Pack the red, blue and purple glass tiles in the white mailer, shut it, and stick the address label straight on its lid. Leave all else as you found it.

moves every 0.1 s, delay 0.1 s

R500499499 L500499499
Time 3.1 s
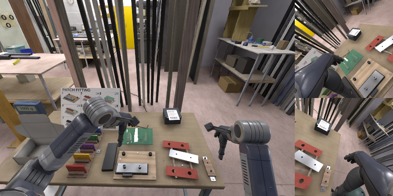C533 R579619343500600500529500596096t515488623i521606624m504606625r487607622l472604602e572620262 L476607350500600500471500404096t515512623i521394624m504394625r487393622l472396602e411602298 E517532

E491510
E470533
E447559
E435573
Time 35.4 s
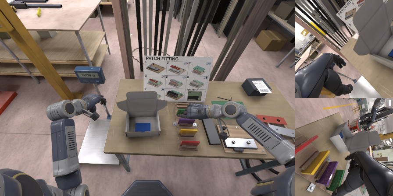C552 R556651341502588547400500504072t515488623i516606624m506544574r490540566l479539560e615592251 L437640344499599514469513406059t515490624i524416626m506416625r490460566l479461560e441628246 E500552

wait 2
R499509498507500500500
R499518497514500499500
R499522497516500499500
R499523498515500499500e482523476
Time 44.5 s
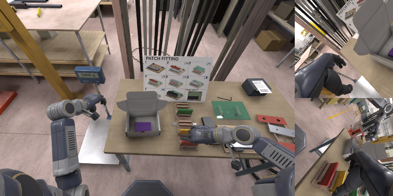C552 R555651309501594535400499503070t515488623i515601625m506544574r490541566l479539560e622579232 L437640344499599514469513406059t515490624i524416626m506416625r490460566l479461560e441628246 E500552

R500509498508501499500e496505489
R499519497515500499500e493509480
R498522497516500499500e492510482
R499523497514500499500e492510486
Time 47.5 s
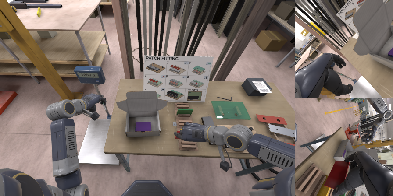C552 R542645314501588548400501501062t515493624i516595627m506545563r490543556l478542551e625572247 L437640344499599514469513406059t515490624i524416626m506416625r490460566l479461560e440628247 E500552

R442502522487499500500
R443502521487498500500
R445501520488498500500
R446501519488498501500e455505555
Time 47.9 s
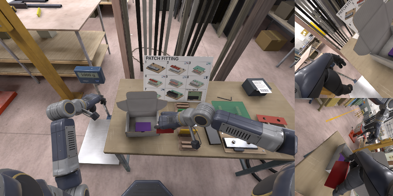C552 R518646323501596529400501499062t514493624i516595627m506545563r490543556l478542551e611584276 L437640344499599514469513406059t515490624i524416626m506416625r490460566l479461560e440628246 E500552

R450501518489498501500t501516503e455502546
R458501516491498500500e458501536
R470501510494499500500e469501523
R486500504498500501500
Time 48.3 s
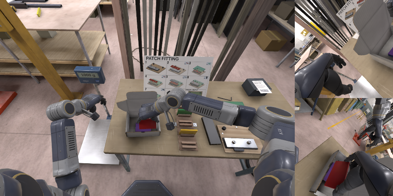C552 R497648331501599511400501496062t515493625i516595627m506545563r490543556l478542551e592586297 L437640344499599514469513406059t515490624i524416626m506416625r490460566l479461560e441628246 E500552

R497499500500500501500
hold
hold
R501499499
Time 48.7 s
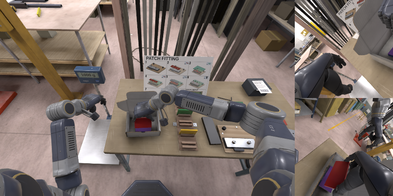C552 R493648332500600509400501495062t515493625i516595627m506545563r490543556l478542551e588586299 L437640344500599514469513406059t515490624i524416626m506416625r490460566l479461560e441628246 E500552

R500501499
R500512501
R501525503
R501529503500500501500
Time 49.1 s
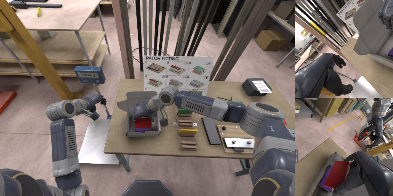C552 R493650332500600509400500495062t515493625i516595627m506545563r490543556l478542551e588587299 L437640344500599514469513406059t515490624i524416626m506416625r490460566l479461560e441628246 E500552

R501526503e493512496
R500520503
R500515505502501500500
R500511508503501500500
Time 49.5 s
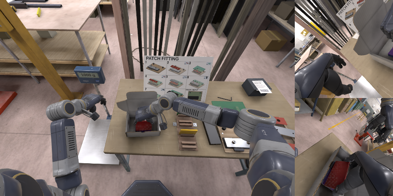C552 R493662334499600509400500495062t515493625i516595627m506545563r490543556l478542551e585593297 L437640344500599514469513406059t515490624i524416626m506416625r490460566l479461560e441628246 E500552

R500510510503500500500
R500512508503500500500
R500514505504500500500t501513502i499488501
R500515503504500501500t501505501i500496501
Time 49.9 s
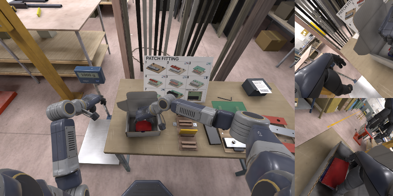C552 R493667339500599513400500496062t515493625i516595627m506545563r490543556l478542551e582595297 L437640344500599514469513406059t515490624i524416626m506416625r490460566l479461560e441628246 E500552

R500515500503500501500t500499500i500501500
R500509499502500500500t500498500i501502500
Rt499497499i500502499
Rt500499500
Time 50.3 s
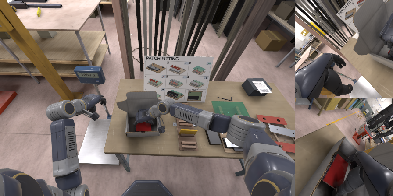C552 R493673340499599517400500496066t515490624i515597626m506545563r490543556l478542551e581598295 L437640344500599514469513406059t515490624i524416626m506416625r490460566l479461560e441628246 E500552

Ri500502500
hold
Ri501503499
R500498498
